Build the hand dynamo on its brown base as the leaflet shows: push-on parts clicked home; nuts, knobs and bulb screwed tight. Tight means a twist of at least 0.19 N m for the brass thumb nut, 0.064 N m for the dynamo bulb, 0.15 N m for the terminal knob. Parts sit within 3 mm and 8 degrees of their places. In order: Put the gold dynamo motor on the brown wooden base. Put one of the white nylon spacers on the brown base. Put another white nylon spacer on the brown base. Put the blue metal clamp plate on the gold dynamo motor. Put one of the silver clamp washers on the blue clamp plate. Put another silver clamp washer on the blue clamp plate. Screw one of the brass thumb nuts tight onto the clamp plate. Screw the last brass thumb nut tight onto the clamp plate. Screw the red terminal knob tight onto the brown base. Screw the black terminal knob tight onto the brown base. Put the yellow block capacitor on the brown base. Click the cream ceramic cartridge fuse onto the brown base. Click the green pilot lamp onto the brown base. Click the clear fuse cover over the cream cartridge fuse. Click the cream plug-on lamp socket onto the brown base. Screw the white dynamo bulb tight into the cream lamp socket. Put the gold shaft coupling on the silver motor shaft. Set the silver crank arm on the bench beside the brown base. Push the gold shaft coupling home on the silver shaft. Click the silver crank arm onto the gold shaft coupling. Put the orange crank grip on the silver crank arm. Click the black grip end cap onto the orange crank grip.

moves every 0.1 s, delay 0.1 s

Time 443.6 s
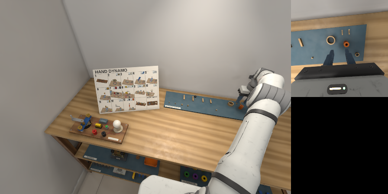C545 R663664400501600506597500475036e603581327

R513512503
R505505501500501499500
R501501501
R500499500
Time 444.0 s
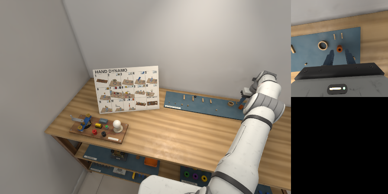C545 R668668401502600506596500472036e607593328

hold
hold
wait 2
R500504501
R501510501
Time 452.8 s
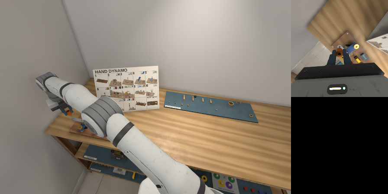C545 R390647367495600506577500564021e468579309

R499502500
R499504501499500499500
R500503500
R500504500
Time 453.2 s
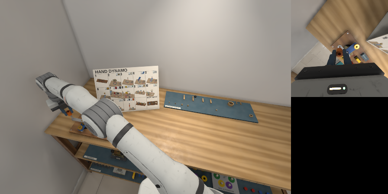C545 R390648367497600504577500564021e467582310

R500504500
R500505500
R500506500
R501509500
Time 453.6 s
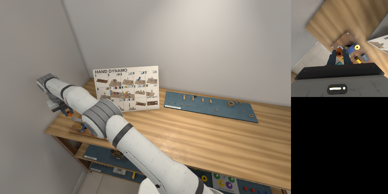C545 R390650367497600504577500564021e467582310

R501512500
R501513500
R500513499
R500512499
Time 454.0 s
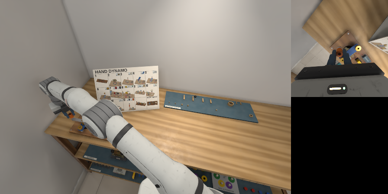C545 R390655367497600504577500564021e466583310

R500510500
R501506500
hold
R500499500
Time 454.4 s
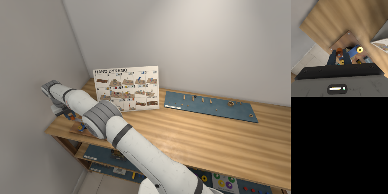C545 R390658367497600504577500564021e466584310

hold
hold
R500500500500500500510
hold
hold
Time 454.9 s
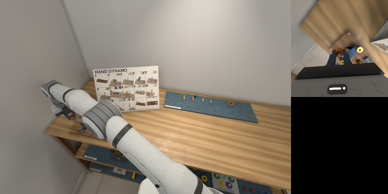C545 R390658367497600504577500564024e466584310

hold
R500494500
R500485500
R501473500
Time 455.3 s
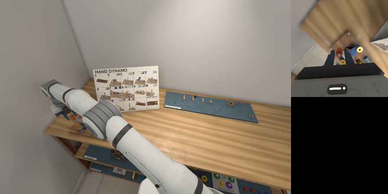C545 R390657367497600504577500564031e466584310

R503464500
R513460504500498499500
R529462509500495498500
R544472513500492498500
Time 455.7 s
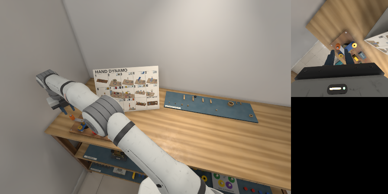C545 R394643368497600504576499565031e469578310

R553483515500491498500
R557494517500490498500
R557499517500490497500
R557502517500490497500
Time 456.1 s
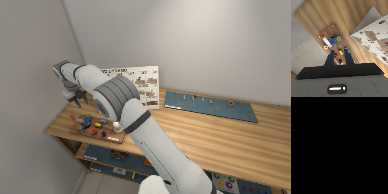C545 R415637374499600504567497575031e480561310

R557503517500490497500
R558505517500490497500
R558505517500490497500
R557505517500490498500
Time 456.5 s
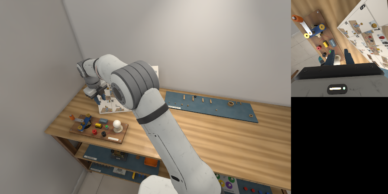C545 R438639381502600505555495583031e492551312

R556506517500490498500
R557507517500490497500
R557507517500491497500
R557507517500491497500
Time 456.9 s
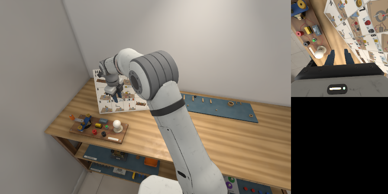C545 R462642388505600505543493590031e503545314

R557506517500490498500
R557507517500490498500
R557507517500490497500
R557508517500490497500
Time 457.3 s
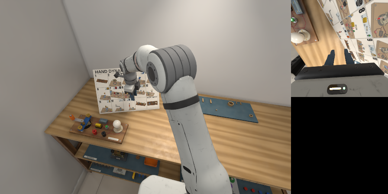C545 R485645395507600506530493595031e513543317

R556508518500490497500
R556508517499491498500
R556508518499491498500
R557508518500490497500
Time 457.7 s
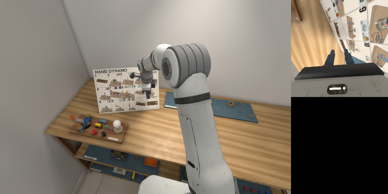C545 R508648402509599506516493598031e523543321

R557509518500490497500
R556508517499490497500
R556509518499491497500
R556509518499491497500
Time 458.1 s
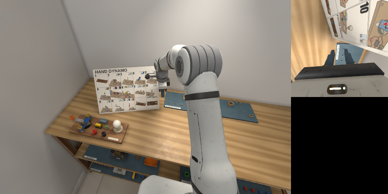C545 R531651409512599506502494600031e533546326

R556509518500490497500
R556509518500490498500
R556510518499490498500
R556511518499491497500
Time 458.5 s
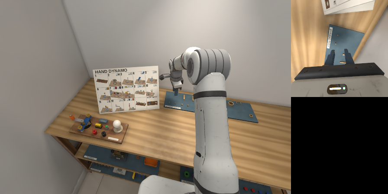C545 R553655416514599507488495599031e543551331

R556511519499491497500
R556511518499491497500
R556512518499490497500
R553515517499490497500
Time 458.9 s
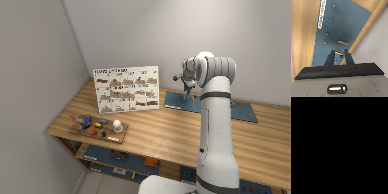C545 R576660424517598507475498597031e554560337

R548518516499491497500
R538520513500494498500
R524519509500496499500
R511513504
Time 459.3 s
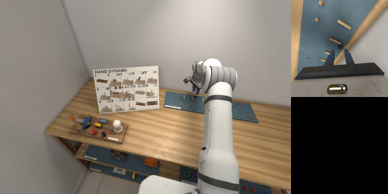C545 R594667430519598507465500594031e563572342

R504506501
hold
hold
hold
hold
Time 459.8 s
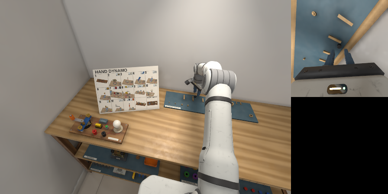C545 R596670430519598508464500593031e565576343

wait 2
R499504500
R499509499
R499514499
R500515500
